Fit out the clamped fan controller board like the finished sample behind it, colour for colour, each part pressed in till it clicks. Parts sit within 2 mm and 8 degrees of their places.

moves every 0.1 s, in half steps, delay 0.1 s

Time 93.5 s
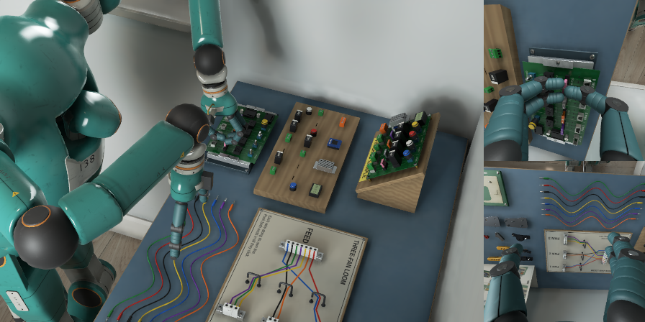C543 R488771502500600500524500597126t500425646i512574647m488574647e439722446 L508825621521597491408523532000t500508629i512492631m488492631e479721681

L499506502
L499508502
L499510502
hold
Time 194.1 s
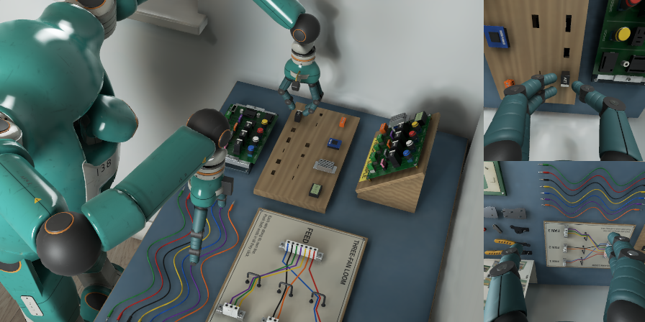C543 R497771499500600500524500597126t500425646i512574647m488574647e448722443 L554820652505600498406505533022t500520645i512481647m488481646e490727677

hold
L500502500
L500502500
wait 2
L500512500
L499524502499502502500
L499524502
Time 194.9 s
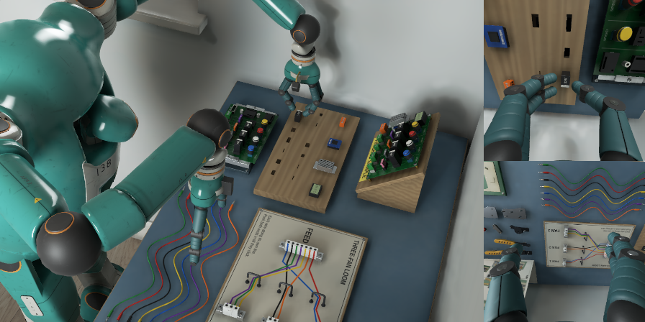C543 R497771499500600500524500597126t500425646i512574647m488574647e448722443 L555821652505600498406505533022t500520645i512481647m488481646e491727677

L501516498500500500500t500496501i500505500m500503501
Lm500504501
Lt500495500i500505500
L499500502t500494500i500506500m500506500
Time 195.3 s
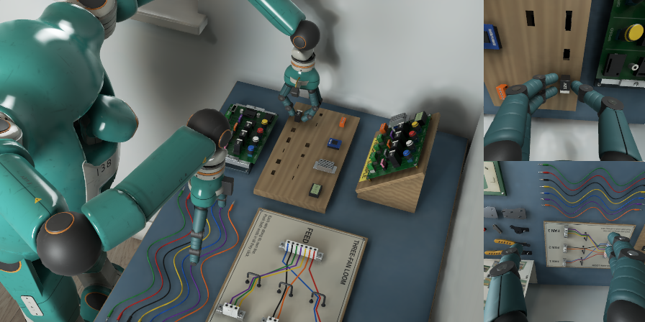C543 R497771499500600500524500597126t500425646i512574647m488574647e448722443 L555825652505600498406505534016t500517646i512484647m488483647e492729676

Lt500494500i500506500m500506500
Lt500498499i500501499m500502499
Lt500485493i500511495m500511495
Lt500472483i500522489m500522489
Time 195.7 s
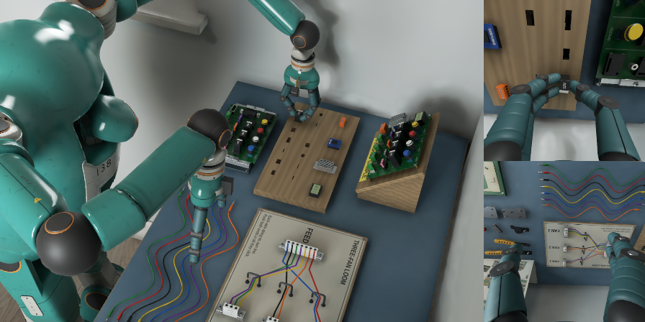C543 R497771499500600500524500597126t500425646i512574647m488574647e448722443 L554825652505600498406505534012t500515647i512486648m488486648e491729676

Lt500464475i500529484m500529484
Lt500465476
Lt500466477i500529484m500529484
Lt500467478
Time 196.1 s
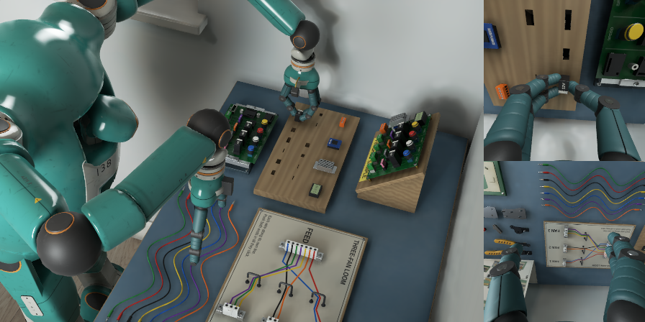C543 R497771499500600500524500597126t500425646i512574647m488574647e448722443 L554825652505600498406505534008t500512644i512487646m488486647e491729676

L498498499
hold
hold
hold
L499490502
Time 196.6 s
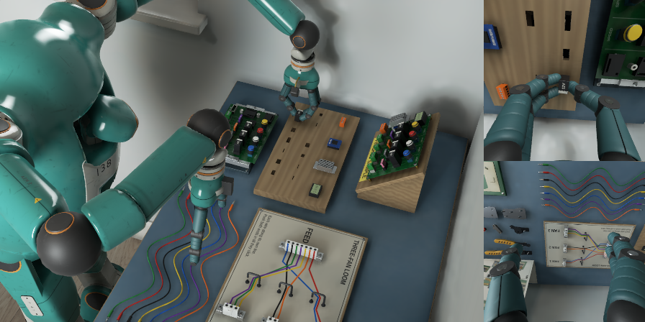C543 R497771499500600500524500597126t500425646i512574647m488574647e448722443 L554825652505600498406505534008t500512644i512487646m488486646e491729676

L496478500
L481468496498500499500
L463466488
L440466483499498497500
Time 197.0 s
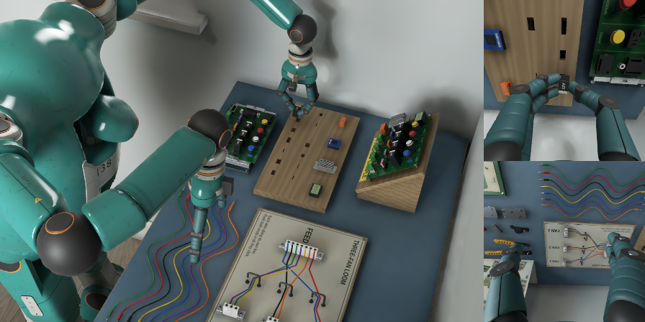C543 R497771499500600500524500597126t500425646i512574647m488574647e448722443 L550819651505600497406506534008t500512644i512487646m488486646e487725680

L423470477
L414476477498498499500
L412486476498498499500e452476530
L424502478498498499500
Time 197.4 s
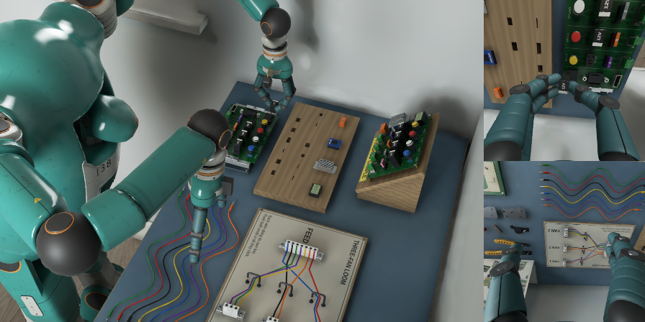C543 R497771499500600500524500597126t500425646i512574647m488574647e448722443 L535814647507600497406508532008t500512644i512487646m488486646e479721686

L441516481498498499500
L464526490500498500500
L486524496
L496516500
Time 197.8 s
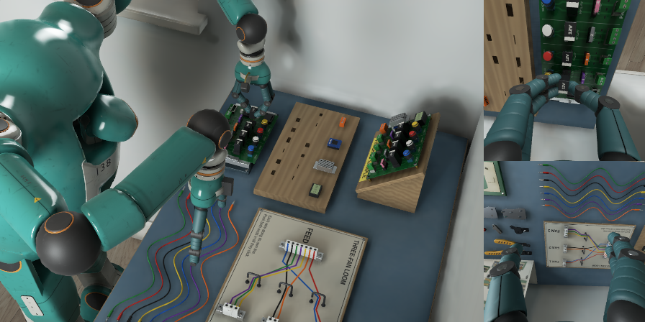C543 R497771499500600500524500597126t500425646i512574647m488574647e448722443 L524818644509600497405509531008t500512644i512487646m488486646e474719689

L498506499
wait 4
L502500501
hold
L502500501t500467480i500530484m500530484
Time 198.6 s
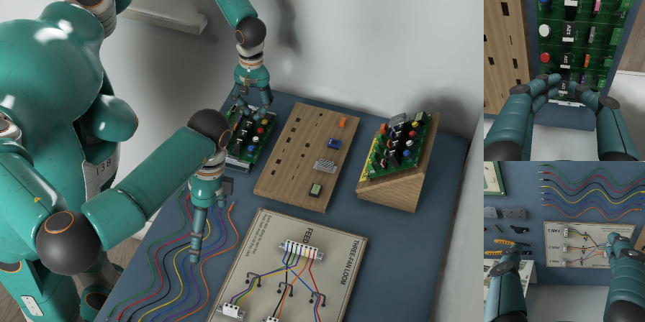C543 R497771499500600500524500597126t500425646i512574647m488574647e448721443 L524819643508600497405509531008t500512644i512487646m488486646e474720689

hold
hold
L498504499501496498500
L498508499502494497500
L498508499502496497500
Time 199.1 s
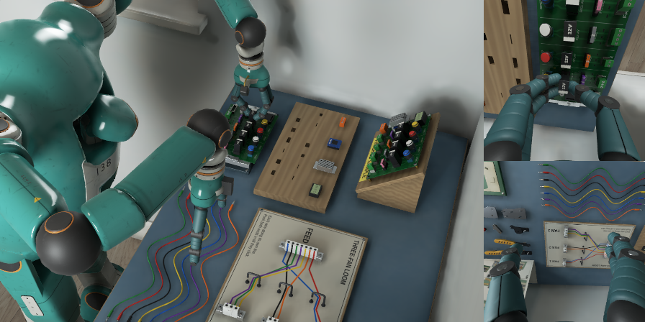C543 R497771499500600500524500597126t500425646i512574647m488574647e448721443 L524820643509600497405510529008t500512645i512487646m488487646e474720689

L500508500501498498500
L500512500
L499516502
L499518502
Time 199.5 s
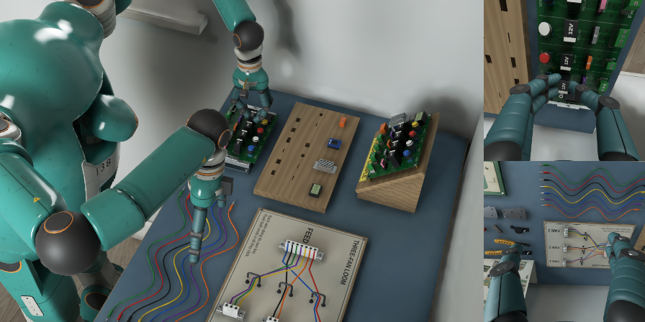C543 R497771499500600500524500597126t500425646i512574647m488574647e448721443 L524821643510599498405511528008t500512645i512487646m488487646e475721689

L498524503
L498528503
L497532505t500466478i500528485m500529485
L495528504
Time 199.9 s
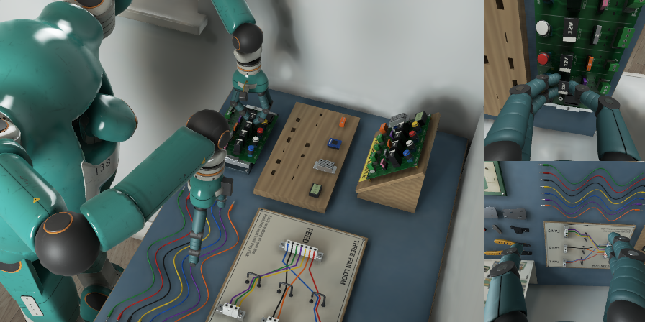C543 R496771499500600500524500597126t500425646i512574647m488574647e448721443 L524823643511599498405511528008t500512644i512487646m488487646e476721688

L495530504
L497530505
hold
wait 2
L499514502
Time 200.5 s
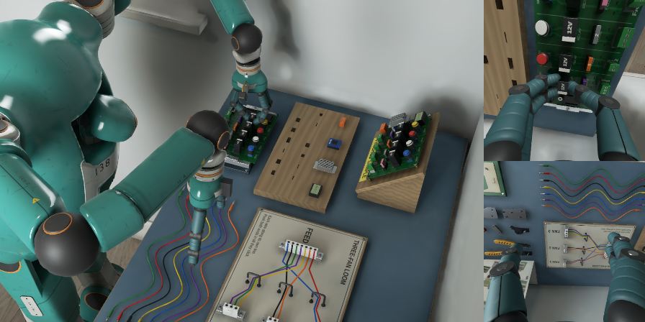C543 R496771499500600500524500597126t500425646i512574647m488574647e448722443 L524823643512599498405512528008t500511644i512487646m488486646e475722689

L502502501t500474485i500523490m500523490
L502498501t500491496i500508497m500508497
Lt500501500i500499500m500499500
Lt500501500i500498500m500498500
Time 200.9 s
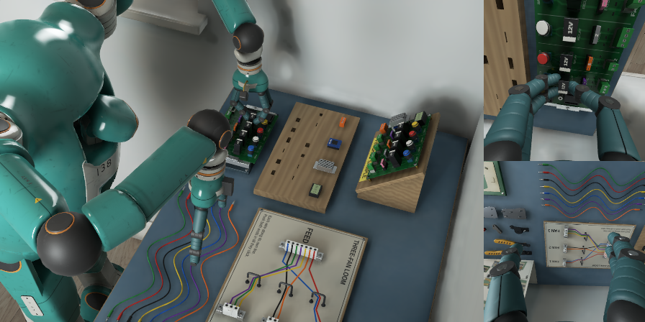C543 R497771499500600500524500597126t500425646i512574647m488574647e448722443 L524823643510599498405510528010t500513644i512486646m488486647e475721689

L500500500t500502500i500497500m500497500
hold
Lt500501499
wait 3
L498502499
Lt500502501i500499500
Lt500503501m500499500
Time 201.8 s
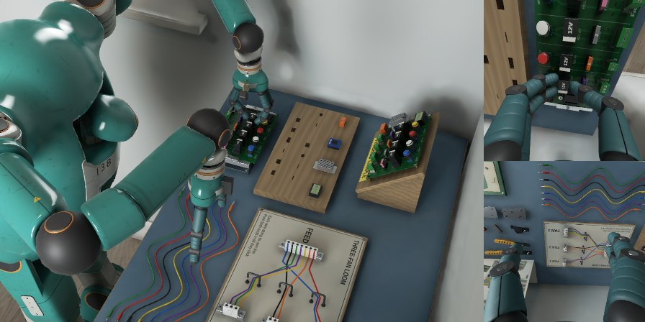C543 R497771499500600500524500597126t500425646i512574647m488574647e448721443 L524822643510599498405511528016t500516644i512483646m488482647e475721689

hold
Lt500502501i500499500
L500494500t500502501
L500482500
L502474497502510501500t500506500i500494500m500495500
L505474491503530502500t500506500
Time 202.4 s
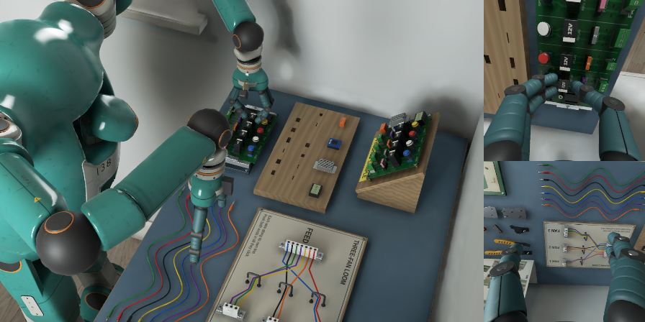C543 R497771499500600500524500597126t500425646i512574647m488574647e448721443 L524821643510599498405511528020t500519645i512482646m488481647e475721689

L512478484504552500500
L518484473506572501500e521492484
L525488461508584502500m500499500e538494471
L531492451508588502500e546500465
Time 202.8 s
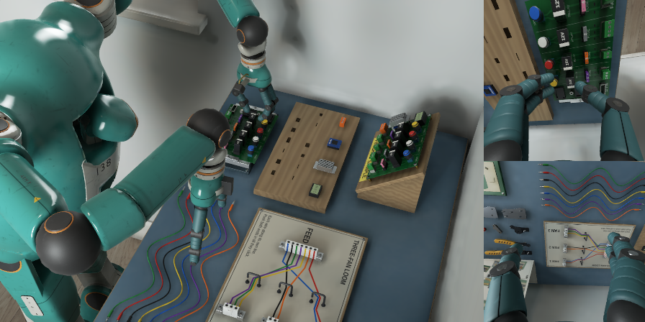C543 R497771499500600500524500597126t500425646i512574647m488574647e448721443 L526816640509600498421508560031t500525645i512476646m488477647e476719687

L536494443506590501500e550504460
L542498437506590501500e555508451
L545502431506588501500e557510443
L546508427505588503500e557516439
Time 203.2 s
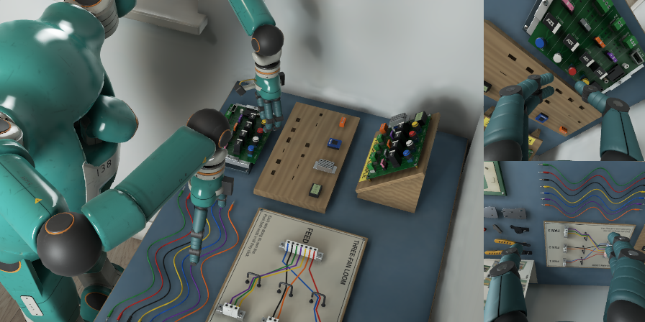C543 R497771499500600500524500597126t500425646i512574647m488574647e448722443 L534814628507600499475503597032t500525645i512476646m488476647e487720678

L548510426503590502500e555520435
L549512425504590500500e551522433
L549512425504590500500e547524428
L546516427503588502500e540530428
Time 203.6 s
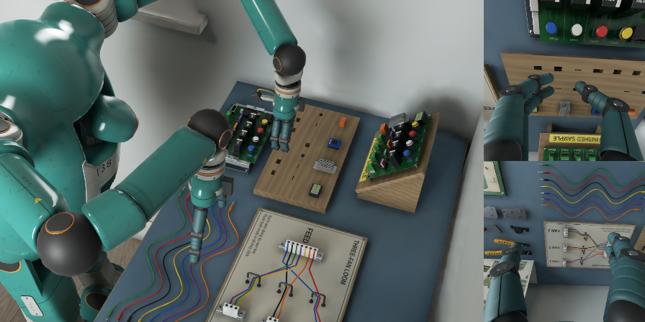C543 R497771499500600500524500597126t500425646i512574647m488574647e448722443 L544816611505600499541499591032t500525645i512476646m488476647e499724664

L544516430502590501500e535532430
L541518434502590501500e529532431
L537518441502590501500e524534435
L532514449502588501500e518532443
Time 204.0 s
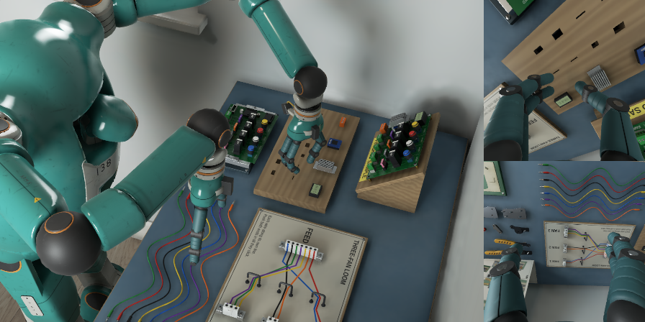C543 R497771499500600500524500597126t500425646i512574647m488574647e448722443 L555820594502600499592498539032t500525645i512476646m488476647e509733645

L526514460502584501500e514528453
L519512472500572500500e509522466
L513512482500558500500e504516477
L509506489500540500500
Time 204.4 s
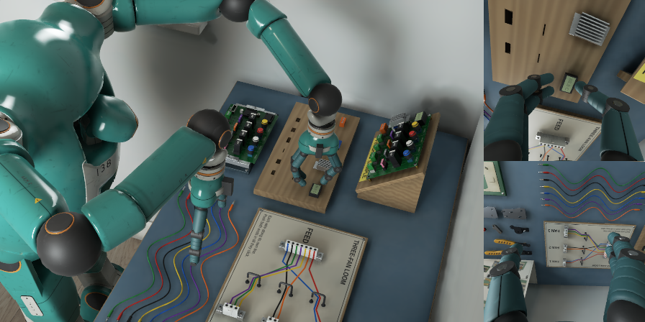C543 R497771499500600500524500597126t500425646i512574647m488574647e448722443 L559823587501600499599499487032t500525645i512476646m488476647e511737638

L501508494500522500500
L501502498500510500500
hold
hold
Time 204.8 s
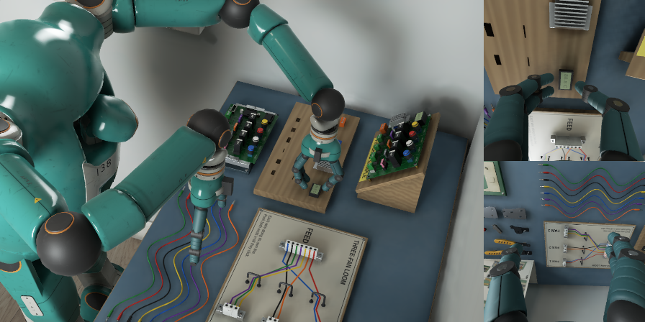C543 R497771499500600500524500597126t500425646i512574647m488574647e448722443 L560824585501600499594499467032t500525645i512476646m488476647e511739635

hold
L501512498501498498500
L501520498
L501520498
